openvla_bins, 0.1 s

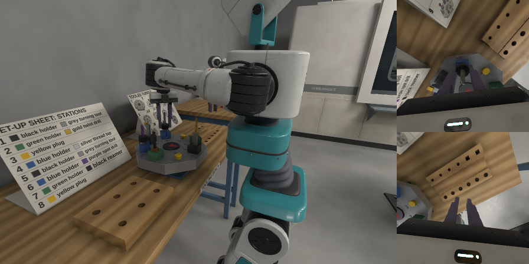R 82 -130 1152, -2 94 35, 88 -15 46, 24. L -168 -34 1006, -2 93 35, 94 -11 32, 37. Base. Camera 472, 2 -94 -35

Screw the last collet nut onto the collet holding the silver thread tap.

128 128 128 128 128 128 48 128 128 128 128 128 128 104 128 128 128
